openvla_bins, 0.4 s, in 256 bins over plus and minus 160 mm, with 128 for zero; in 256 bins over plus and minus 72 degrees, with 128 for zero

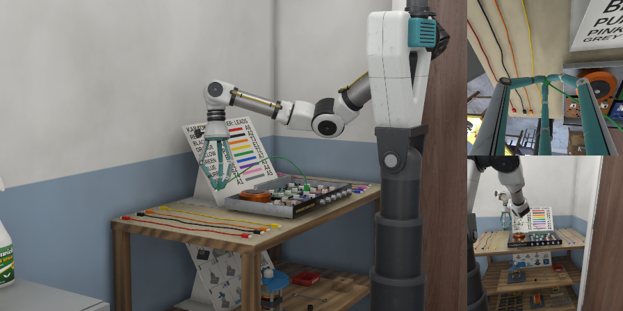R -47 94 2176, 3 100 -4, 94 -2 35, 9, tips 0 -9 198, 10 5 199, -12 6 199. Base. Camera 1345, 0 -99 -15

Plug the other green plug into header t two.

198 110 127 125 86 136 0 128 127 128 127 129 128 128 128 128 128 128 128
